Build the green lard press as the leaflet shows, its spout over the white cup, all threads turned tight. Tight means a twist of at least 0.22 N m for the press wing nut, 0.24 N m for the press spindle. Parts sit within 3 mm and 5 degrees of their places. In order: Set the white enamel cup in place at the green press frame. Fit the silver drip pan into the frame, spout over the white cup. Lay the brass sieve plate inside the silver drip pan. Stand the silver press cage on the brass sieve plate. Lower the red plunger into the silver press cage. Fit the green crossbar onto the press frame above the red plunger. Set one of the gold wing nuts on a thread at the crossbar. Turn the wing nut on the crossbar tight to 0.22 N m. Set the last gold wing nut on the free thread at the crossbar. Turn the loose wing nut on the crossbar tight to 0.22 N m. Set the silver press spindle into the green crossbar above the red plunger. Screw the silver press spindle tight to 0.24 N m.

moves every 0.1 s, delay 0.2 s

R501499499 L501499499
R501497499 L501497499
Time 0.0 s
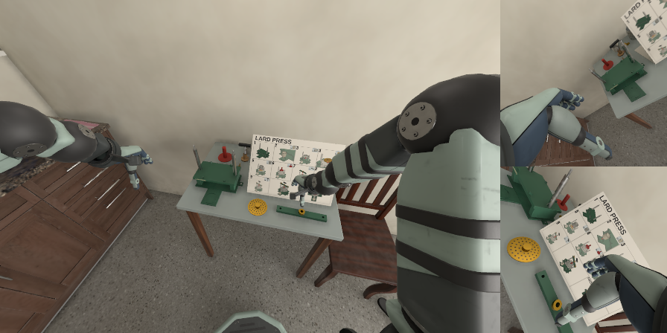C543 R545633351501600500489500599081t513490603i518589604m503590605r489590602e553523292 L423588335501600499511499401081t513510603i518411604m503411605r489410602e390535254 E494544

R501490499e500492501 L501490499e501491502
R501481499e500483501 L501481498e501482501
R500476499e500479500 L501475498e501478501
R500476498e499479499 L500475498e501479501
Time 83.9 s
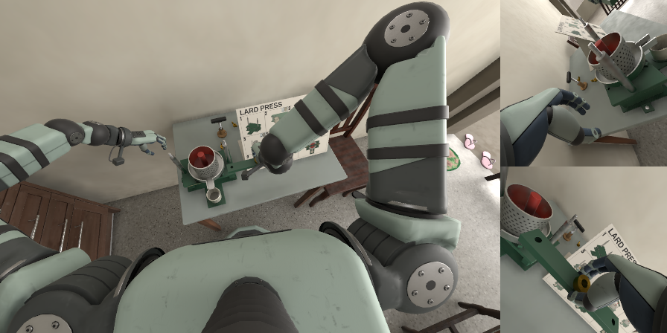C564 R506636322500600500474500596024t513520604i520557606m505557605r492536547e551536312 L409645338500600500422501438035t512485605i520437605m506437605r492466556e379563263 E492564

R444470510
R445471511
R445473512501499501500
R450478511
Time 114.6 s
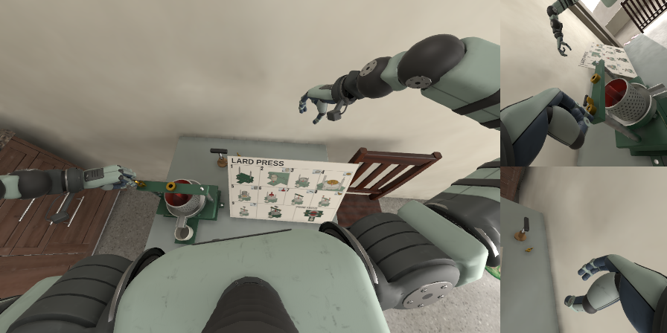C564 R544600343500600500446500584040t513513605i520566606m506565605r492534555e611545282 L407628297527596512414530459000t518463568i515461604m505464563r492466556e373582220 E492564

Li499496501
Li499495501
hold
L503498500
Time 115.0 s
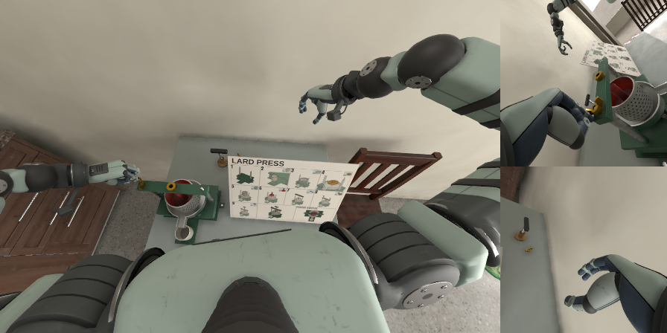C564 R544600343500600500446501584040t513513605i520566606m506565605r492534555e612545282 L409628301527596512414529459000t518463568i515461604m505464563r492466556e373580222 E492564

L505498500501500500500
L507497500501500501500
L508497500501500501500i498492502
L508497500
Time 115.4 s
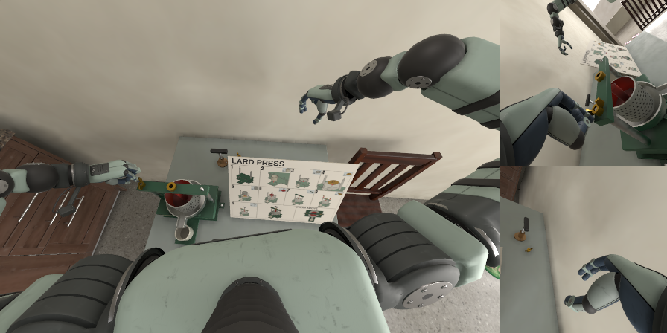C564 R544600343500600500446501584040t513513605i520566606m506565605r492534555e612545281 L410628301527595512414530459000t518463568i515463604m505464563r492466556e373580222 E492564

L509497499i498491502
L510498499i498490503
L511498498i498489503
L512498497
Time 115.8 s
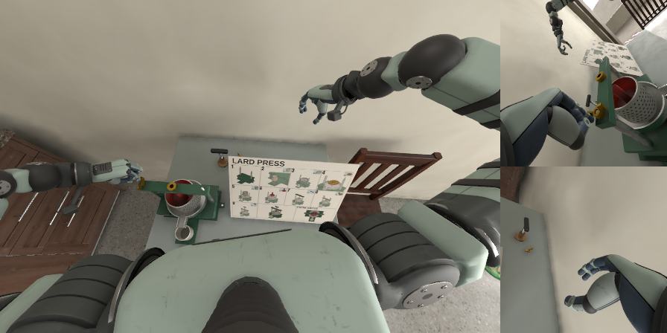C564 R545600343500600500446501584040t513513605i520566606m506565605r492534555e613545281 L412627301526596513414529458000t518463568i515464603m505464563r492466556e374580222 E492564

L513498496
L515498494i497486503
L516498493i497485504
L504498498500500500500i497484504
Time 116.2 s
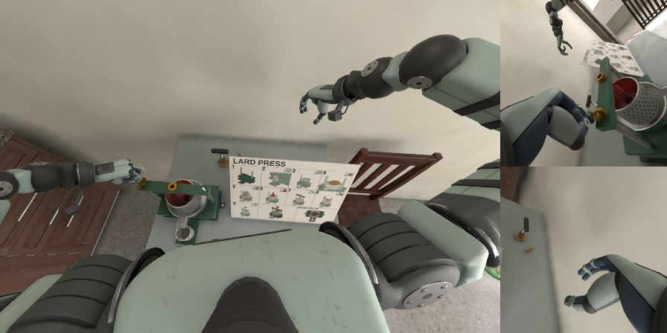C564 R545600342501600499446501584040t513513605i520566606m506565605r492534555e614546281 L414627301526596513414530458000t518464568i515465603m505464563r492466556e375580221 E492564

L504498499i497483504
Li497485503
Li497487503
Li497486503
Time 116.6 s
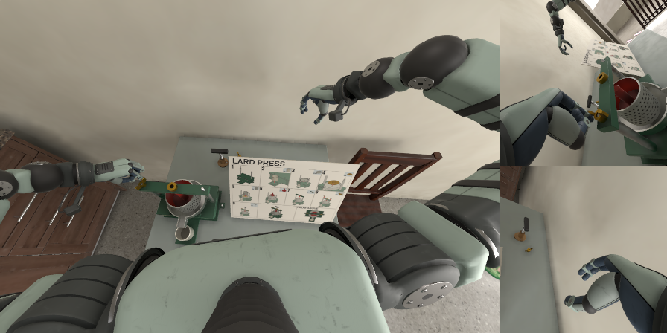C564 R545600342500600500446500584040t513513605i520566606m506565605r492534555e613546281 L413627302526595514414530458000t518463568i515462604m505464563r492466556e373581222 E492564

Li497486503
L505499499500501501500i497485503
L502499502i497485503
L497499504i497484503
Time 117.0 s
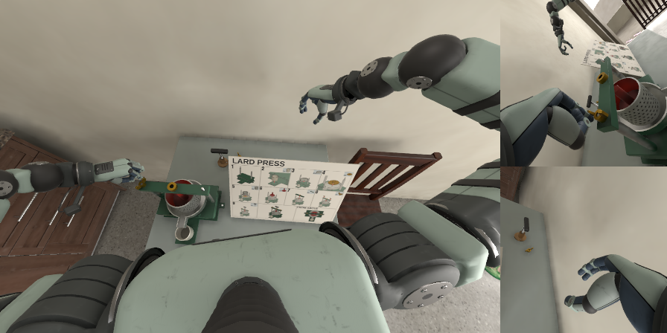C564 R545600343500600500446501584040t513513605i520566606m506565605r492534555e613546281 L413627302527595514414530458000t518463568i515461604m505464563r492466556e374580222 E492564

L493499505i497486502
L490497505i500501500
L492491503i501507498
L495484501i501508498
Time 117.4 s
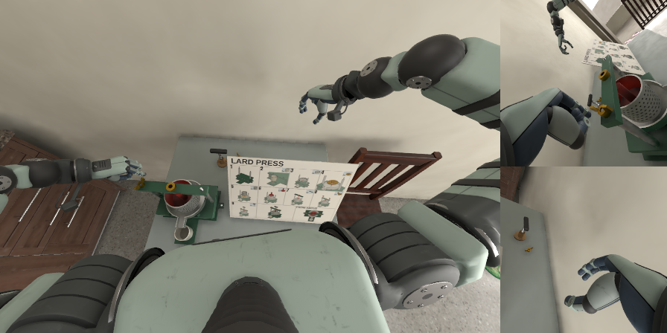C564 R544600343500600499446500584040t513513605i520566606m506565605r492534555e611546281 L410627304526596513414529459000t518463568i513449607m505464563r492466556e372578224 E492564

L499482499i501506498
L501483499i501504499
L501490499
L501496499i500501500
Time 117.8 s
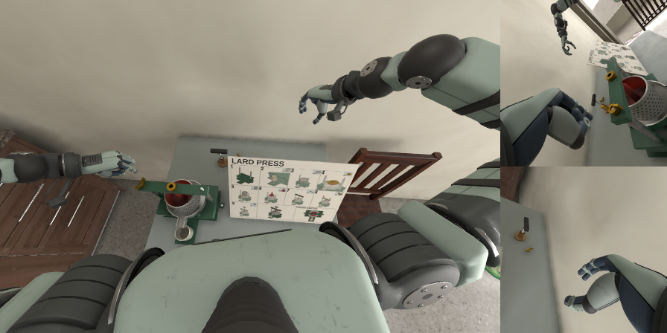C564 R544600343500600500446501584040t513513605i520566606m506565605r492534555e612545281 L408621305526596514414529459000t518463568i514457605m505464563r492466556e372577225 E492564

hold
hold
R495506503500499500500t500501500i500499500 L504496503499500501500
R489514507500497500500 L509493508498500503500
R482522513500495500500 L514498516497500505500
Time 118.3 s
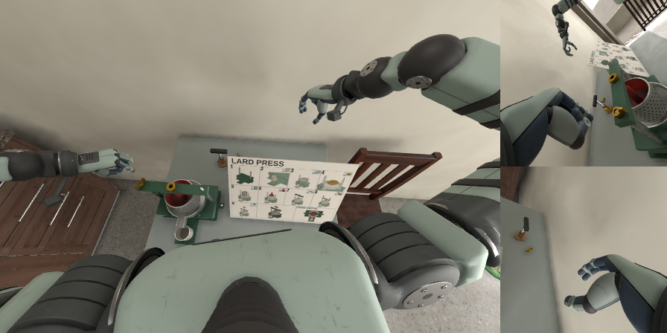C564 R544600343500600500446501584040t513513605i520566606m506565605r492534555e611545281 L408619305526596513414529459000t518463568i514459605m505464563r492466556e372576225 E492564

R477528518500494500500 L519507522496500507500
R470536521500491500500 L523515527495500510500
R466540521501488501500 L525518529494500512500
R464542518501486501500 L524518527495500511500
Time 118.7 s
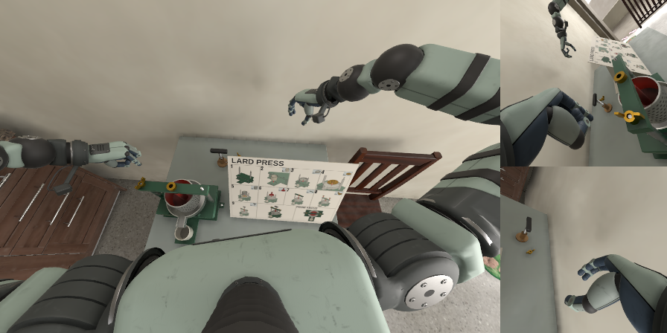C564 R537609348501600499440501580039t513513605i520565606m506565605r492534555e606545290 L413619312519598509412521458000t518463568i514459605m505464563r492466556e371569234 E492564

R463543515501485500500 L521515522496500509500
R461543511501485500500 L516511515498500506500
R459543506501484501500e465527530 L511508510499500503500
R458543500501484501500e463530527 L505504505
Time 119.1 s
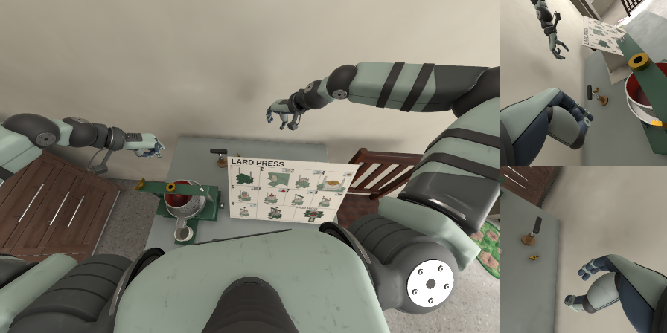C564 R521627356501600499426501567039t513513605i520565606m506565605r492534555e592549304 L422627322503600500410503457000t518463568i514459605m505464563r492466556e375557252 E492564

R459542496501485500500e461528523
R460541492500486500500e463528518
R462541488500487501500
R467540489501489501500
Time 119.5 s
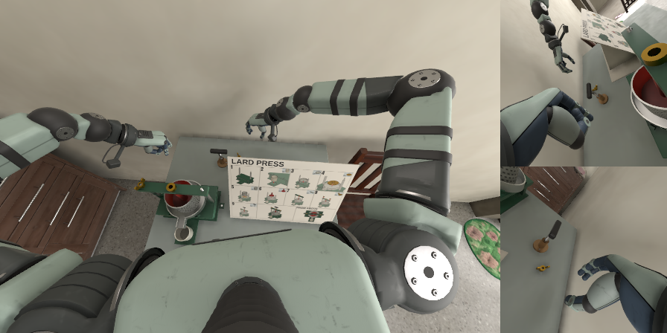C564 R505644358500600500413500550039t513513605i520565606m506565605r492534555e576560316 L425630326501600499410500457000t518463568i514459605m505464563r492466556e378555258 E492564

R475537491501491500500
R483533494500494500500
R490528496500496500500
R496520497
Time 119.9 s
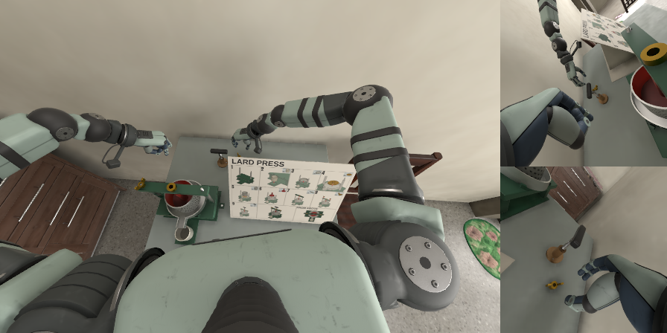C564 R488664354500600500405500532039t513513605i520565606m506565605r492534555e562572321 L426630326501600499410501457000t518463568i514459605m505464563r492466556e378555258 E492564

R500514498500499501500
R502507499
R502503499
hold
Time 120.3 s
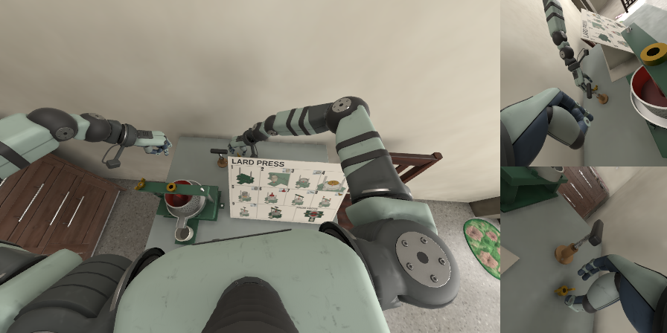C564 R485673352500600500404500528039t513513605i520565606m506565605r492534555e557580321 L426630326501600499410501457000t518463568i514459605m505464563r492466556e378555258 E492564

hold
hold
R501504499501502500500t499504500i500496500m500496500
R502510499501505500500t499505500i500494500m500495500
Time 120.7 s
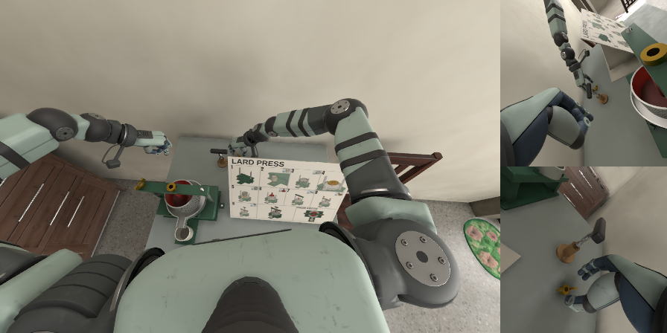C564 R485675353500600500404500528039t513513605i520565606m506565605r492534555e557580321 L425630326501600499410501457000t518463568i514459605m505464563r492466556e378555258 E492564

R502515499m500495500
R501517499t500505500i500494500m500495500
R501516499t500504500i500494500m500495500
R501512499t500504500i500494500m500494500
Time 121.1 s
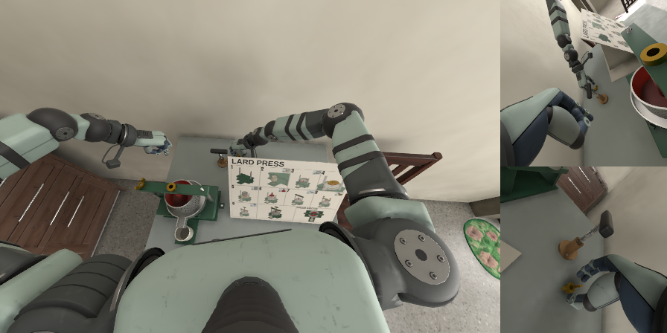C564 R485680353500600501405500532030t512518605i520560606m506561605r492534555e556583320 L425630326501600499410501457000t518463568i514459605m505464563r492466556e378555258 E492564

R501507499t500505500i500493500m500494500
Rt500505500i500493500m500494500
R501501499t500505500i500493500m500494500
Rt500506500i500493500m500494500
